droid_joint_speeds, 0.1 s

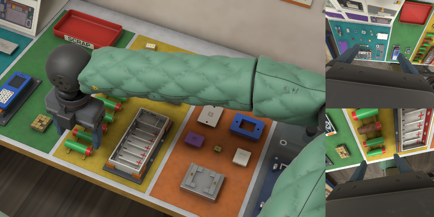R joints 112 10 -95 117 -72 79 -82, 489 193 72, 0 0 -100, 12 -99 0, 77. L joints 153 66 -134 92 112 -105 20, 677 605 303, 0 0 -100, 0 -100 0, 110. Torso joints 473. Camera 6 -255 932, 57 30 -76, 51 -86 5

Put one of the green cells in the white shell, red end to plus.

[-0.09, -0.07, -0.08, -0.05, -0.12, -0.05, 0.01, 0.30, 0.00, 0.00, 0.00, 0.00, 0.00, 0.00, 0.00, 0.00, -0.001]
